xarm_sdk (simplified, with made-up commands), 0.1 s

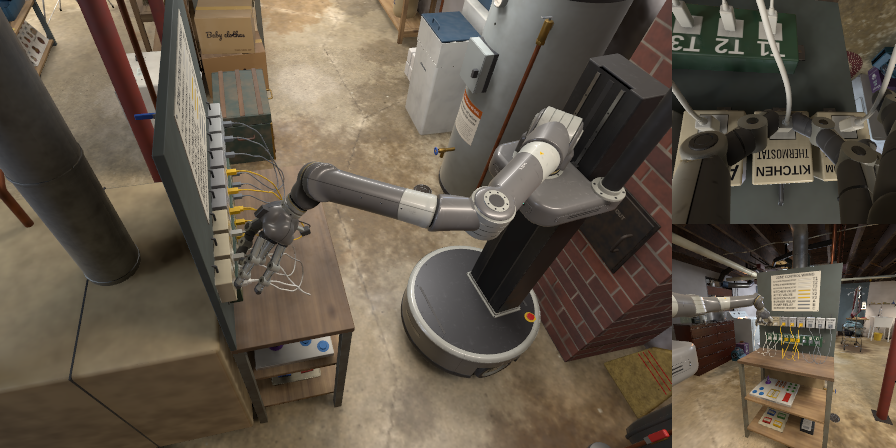R 947 41 1050, 72 3 -69, 2 100 6, 8, tips 0 -16 175, 30 95 176, 0 16 177, -30 96 176. Base. Camera 949 682 1919, -23 -59 -77, -95 32 3
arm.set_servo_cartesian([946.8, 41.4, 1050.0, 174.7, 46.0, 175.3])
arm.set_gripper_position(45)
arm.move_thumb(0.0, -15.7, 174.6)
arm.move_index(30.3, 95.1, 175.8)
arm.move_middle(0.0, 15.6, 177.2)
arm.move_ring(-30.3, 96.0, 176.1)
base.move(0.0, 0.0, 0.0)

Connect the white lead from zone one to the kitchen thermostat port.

arm.set_servo_cartesian([949.1, 41.2, 1049.9, 174.4, 46.4, 174.8])
arm.set_gripper_position(0)
arm.move_thumb(0.0, 4.0, 165.5)
arm.move_index(30.3, 95.5, 175.9)
arm.move_middle(0.0, -15.2, 161.4)
arm.move_ring(-30.3, 96.2, 176.0)
